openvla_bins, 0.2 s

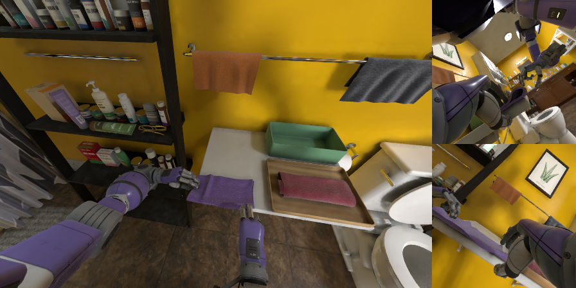R 91 243 471, 11 3 99, 11 -99 2, 44, tips 15 17 124, 24 76 125, 6 77 125, -10 40 66. L -89 173 584, 84 47 28, -52 54 66, 25, tips 15 -28 124, 24 -69 125, 7 -67 126, -10 -40 66. Base. Head 9 45. Camera 534, 0 -71 -70

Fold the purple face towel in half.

128 128 128 128 128 128 117 128 128 128 128 128 128 128 128 128 128 128 128 128 127 127 128 128 128 46 128 126 128 128 130 128 128 130 128 128 128 128 128 128 128 128 128
